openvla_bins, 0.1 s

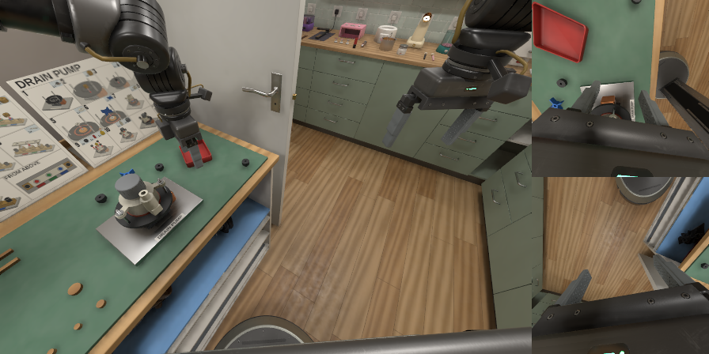R 296 -74 385, 0 67 74, -100 4 -4, 110. L -194 -58 525, 0 67 74, 62 58 -52, 68. Camera 1360, 0 -67 -74

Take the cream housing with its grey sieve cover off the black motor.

128 128 128 128 128 128 255 113 133 115 128 154 156 158
